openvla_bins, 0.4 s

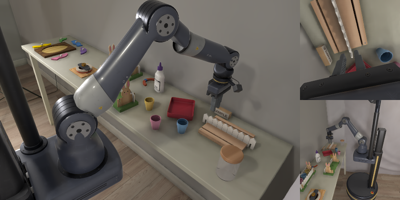R 277 28 932, -2 82 57, -71 39 -59, 24. Base. Camera 1501, 2 -83 -56

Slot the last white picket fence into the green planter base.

138 141 129 128 128 128 56 128 128 128
